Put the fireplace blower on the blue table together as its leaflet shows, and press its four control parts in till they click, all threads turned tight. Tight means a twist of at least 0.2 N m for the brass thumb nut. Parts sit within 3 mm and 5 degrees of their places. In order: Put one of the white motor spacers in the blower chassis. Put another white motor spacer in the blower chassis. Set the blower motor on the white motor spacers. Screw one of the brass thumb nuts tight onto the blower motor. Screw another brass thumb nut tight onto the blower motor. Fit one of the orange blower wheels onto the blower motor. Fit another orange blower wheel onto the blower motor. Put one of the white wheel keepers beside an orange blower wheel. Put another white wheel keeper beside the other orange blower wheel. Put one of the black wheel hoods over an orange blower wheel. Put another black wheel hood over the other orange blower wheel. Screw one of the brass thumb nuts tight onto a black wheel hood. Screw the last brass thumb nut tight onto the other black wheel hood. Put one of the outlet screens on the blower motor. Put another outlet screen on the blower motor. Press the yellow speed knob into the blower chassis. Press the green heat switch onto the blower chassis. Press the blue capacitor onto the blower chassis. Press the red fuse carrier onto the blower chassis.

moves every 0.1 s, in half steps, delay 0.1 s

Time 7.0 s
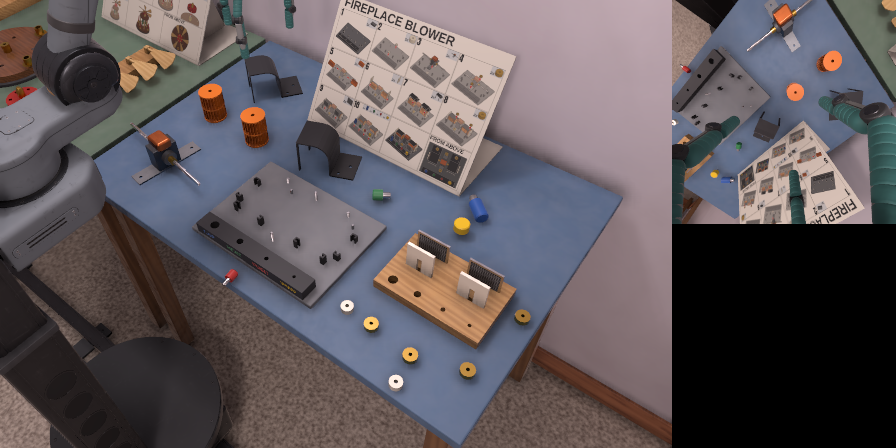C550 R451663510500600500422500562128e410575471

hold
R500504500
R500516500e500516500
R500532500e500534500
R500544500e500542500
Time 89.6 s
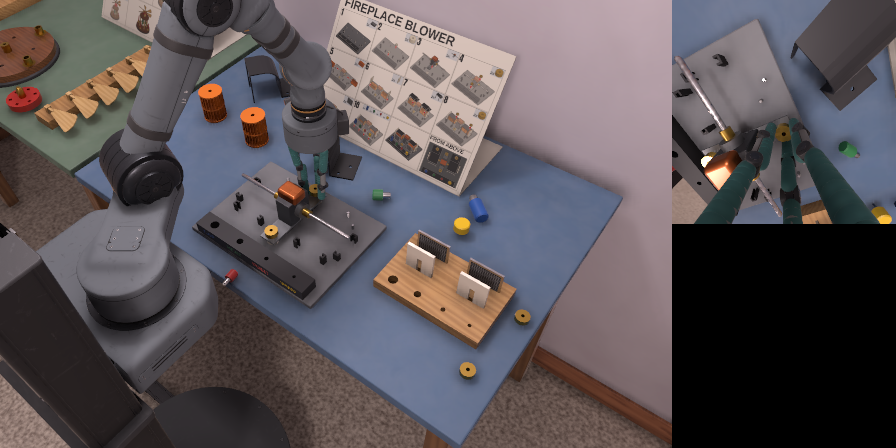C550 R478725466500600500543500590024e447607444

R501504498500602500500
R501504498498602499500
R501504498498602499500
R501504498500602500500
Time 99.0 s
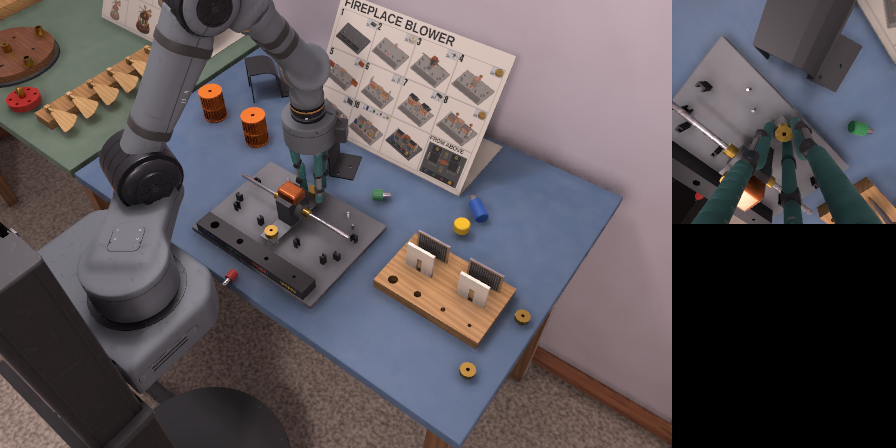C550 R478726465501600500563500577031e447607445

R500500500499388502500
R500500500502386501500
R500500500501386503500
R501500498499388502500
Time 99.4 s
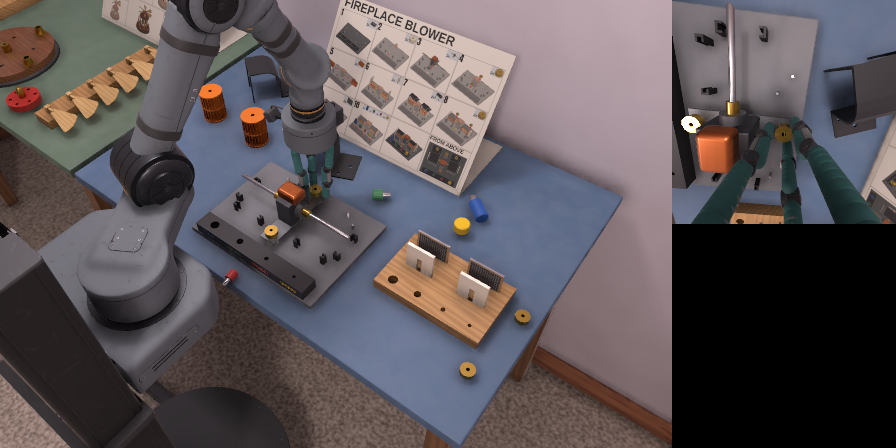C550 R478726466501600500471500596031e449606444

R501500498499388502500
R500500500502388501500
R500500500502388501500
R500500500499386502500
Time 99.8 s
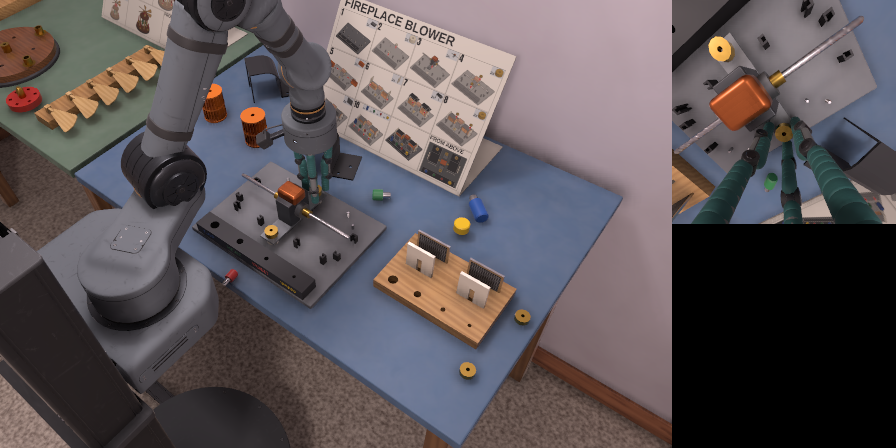C550 R478726465501600500413501550031e451605444

R500500500499386502500e504500502
R500500500499388502500
R497500501500388500500
R500500500500386500500
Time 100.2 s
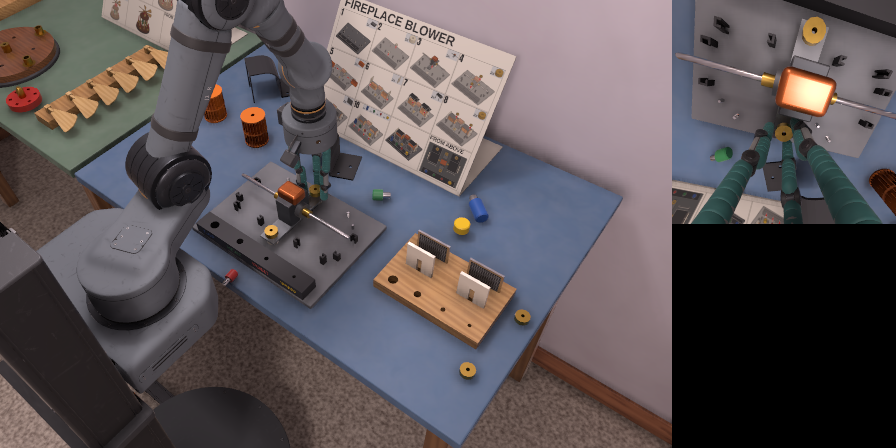C550 R478726465500600500406500467031e453605443

R502500501499390502490
R500500500499426502500
R500500500500472500500
hold
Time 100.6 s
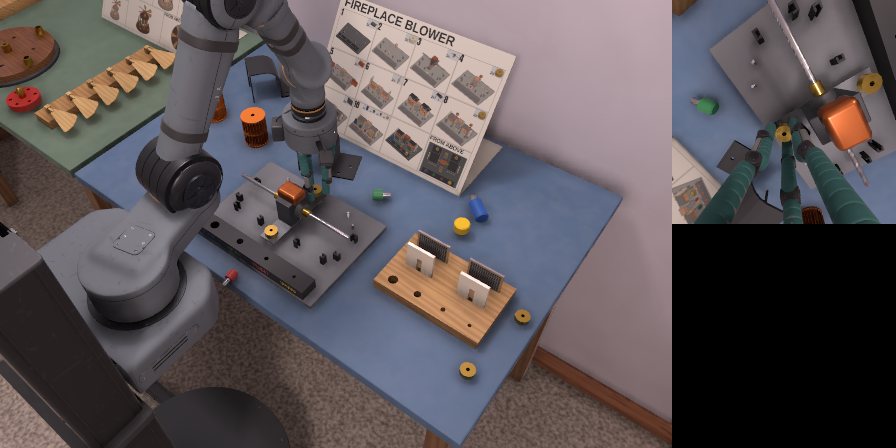C550 R478726465500600499454499411026e455604443

hold
R500500500502502501493
R500500500502504501504
R500500500500540500500
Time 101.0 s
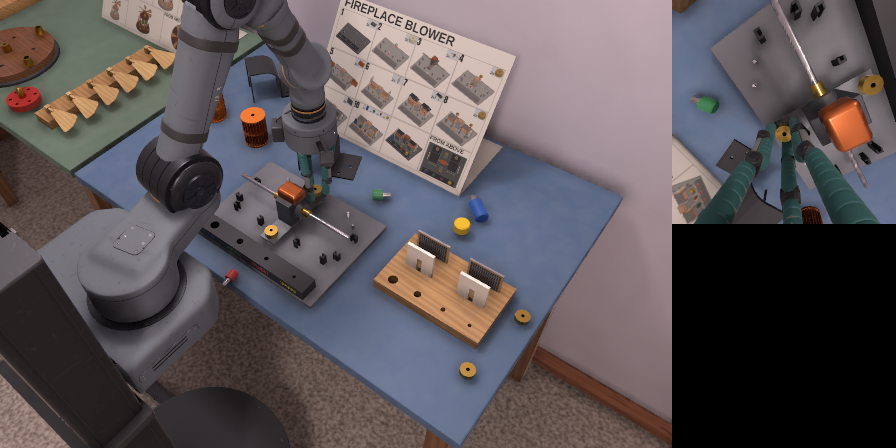C550 R478726465500600500455500411025e455604442

R500500500500586500500
R500500500500608500500
R499500502500612500500
R499500502500614500500
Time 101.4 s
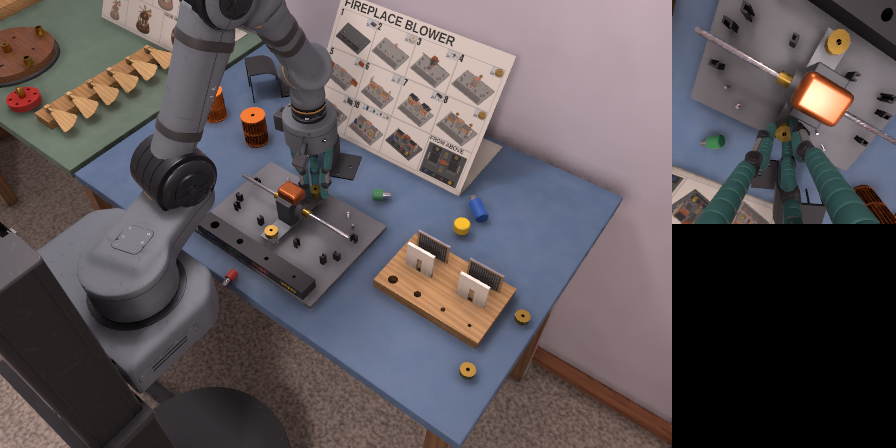C550 R478726465500600500410500455025e454604443

R499500502500614500500
R499500502499614497500
R499500502499614497500
R499500502500614500500
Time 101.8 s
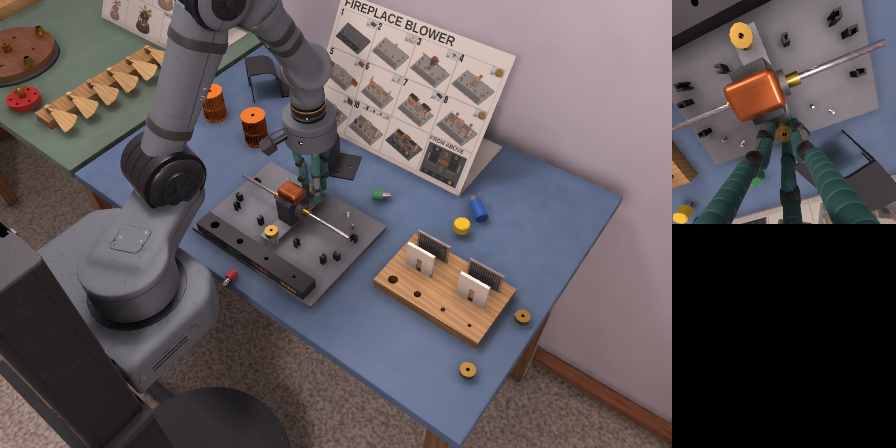C550 R478726465501600499408501540025e452605444

R502500501502614501500
R502500501501614498500
R502500501501614498500
R502500501501614498500
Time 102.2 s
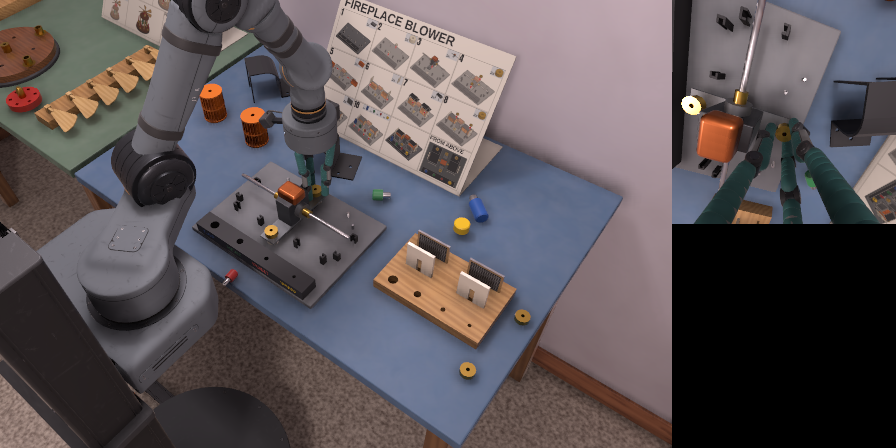C550 R478726465500600499472501596025e450606444

R502500501501614498500
R502500501499614497500
R502502501499614497500
R502502501499614497500
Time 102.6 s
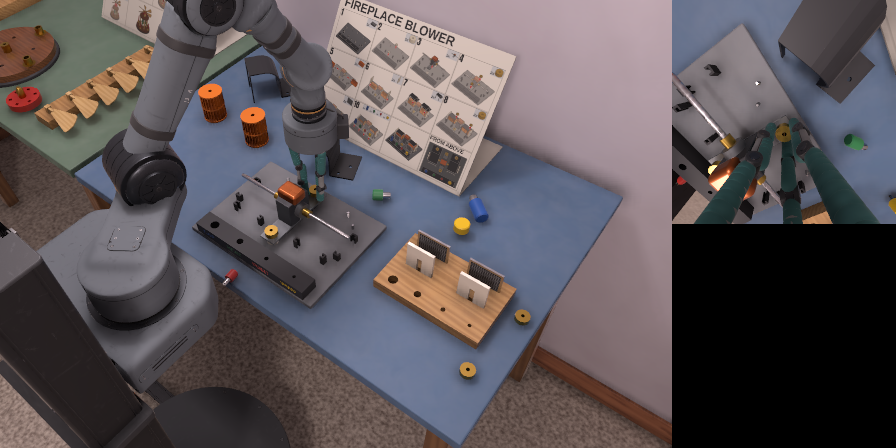C550 R478726466500600500556501583025e448607445

R502502501499614497500
R501502498499614497500
R501502498499614497500
R501502498501616498500
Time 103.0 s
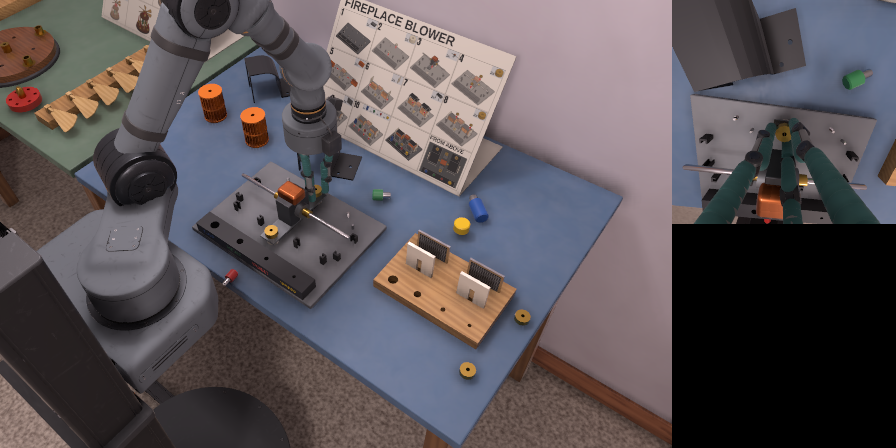C550 R478726466500600500598500521025e447608445

R501502498500614500500
R501502498498614499500
R501502498498612499500
R501502498498576499500
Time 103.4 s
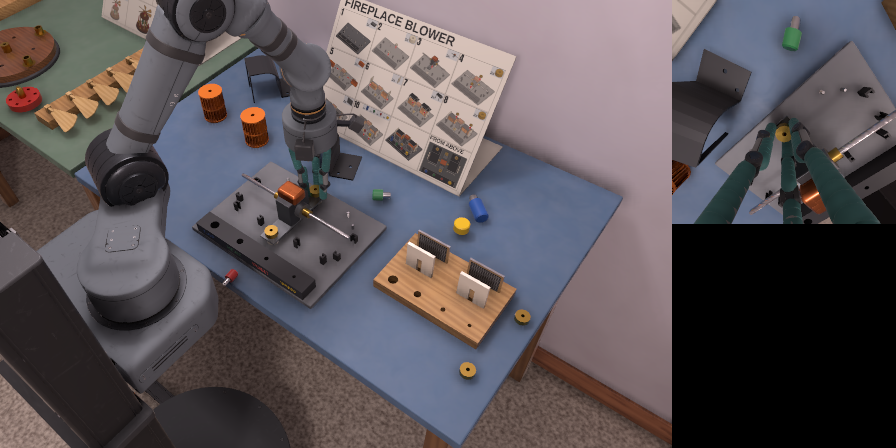C550 R478726466501600500572500430025e445609445

R500502500500528500500
hold
R498502499500500500500
hold
R500502500500500500510
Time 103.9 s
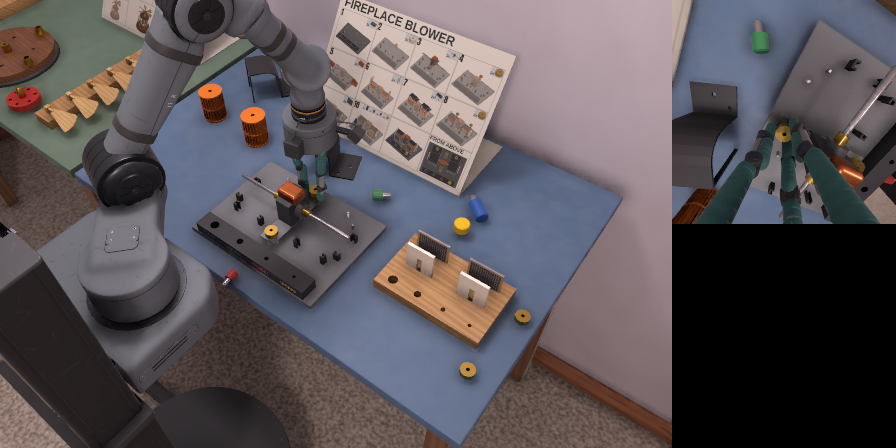C550 R478726466501600500554500416025e444610445

R500502500500500500506
R500500500
hold
R498500499500496500500
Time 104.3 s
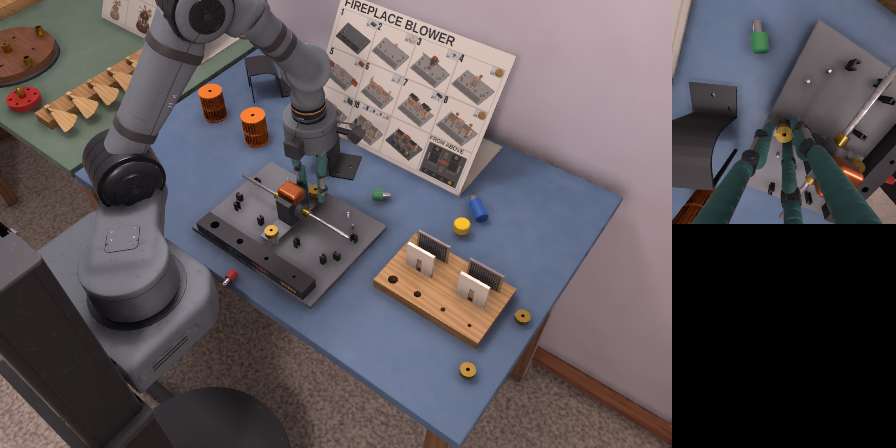C550 R478726466501600500554500416031e445610445

R500500500500462500500
R500500500500420500500
R500500500500398500500
R500500500499392502500e502500501
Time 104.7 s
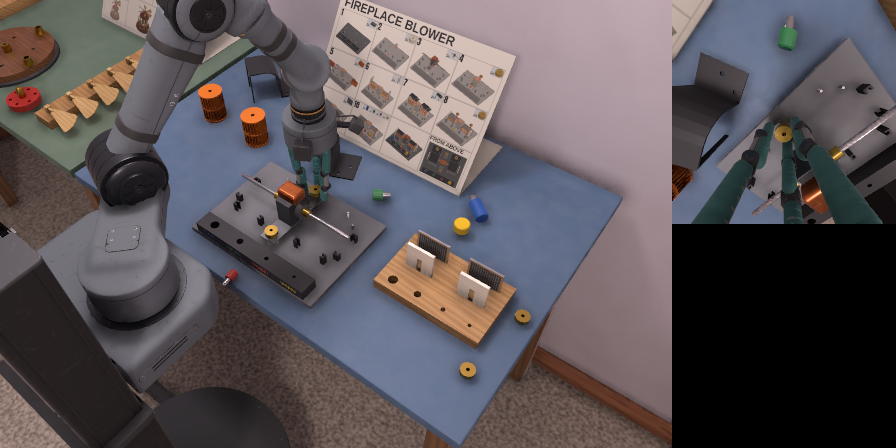C550 R478726465501600500583499444031e445609445

R500500500499392502500
R500500500500392500500
R500500500500392500500
R500500500500392500500
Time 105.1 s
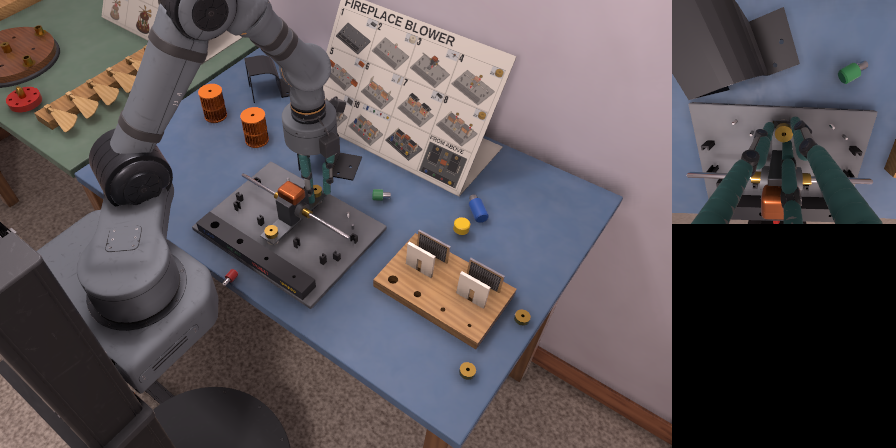C550 R478726465501600499597500523031e446609445

R500500500502392501500
R500500500499392502500
R500500500499392502500
R500500500499392502500
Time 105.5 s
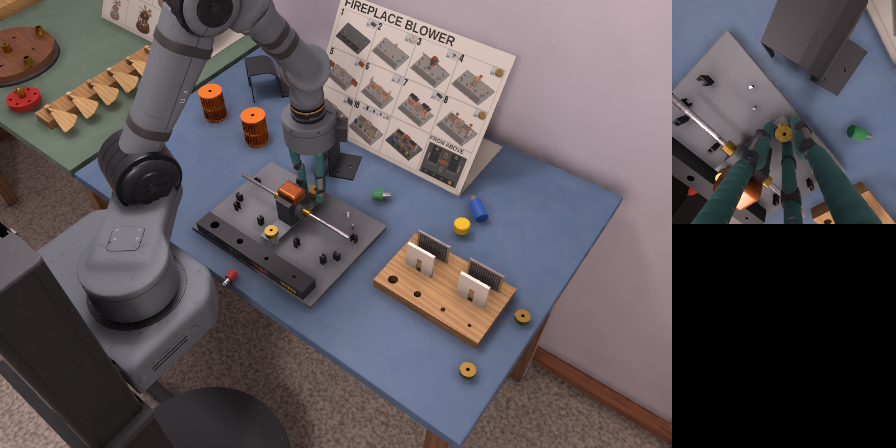C550 R478726465501600499558500582031e447608445

R500500500502392501500
R500500500502392501500
R500500500499392502500
R500500500499394502500
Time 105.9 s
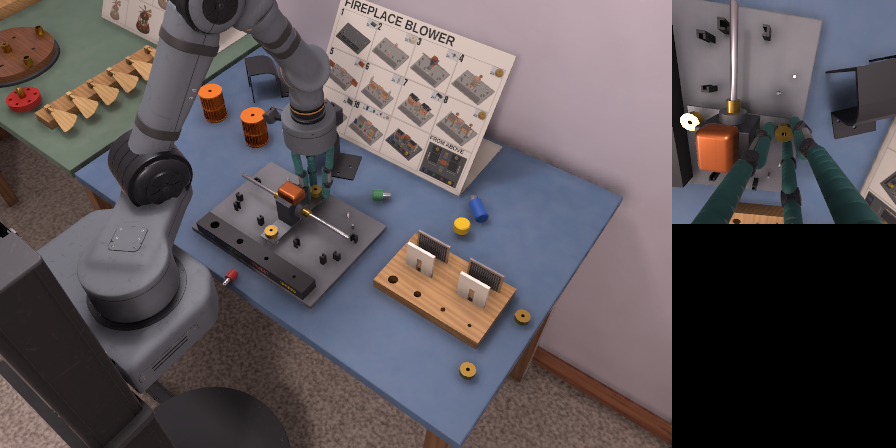C550 R478726465501600500469500595031e449606444

R500500500499394502500
R500500500500392500500
R500500500500392500500
R500500500499392502500
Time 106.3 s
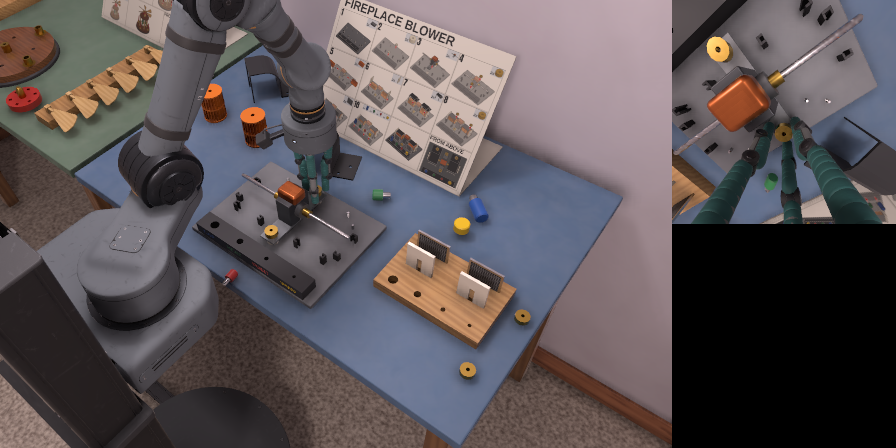C550 R478726466501600500409501542031e451605444

R500500500499392502500
R500500500501392503500
R500500500501392503500
R501500498499394502500
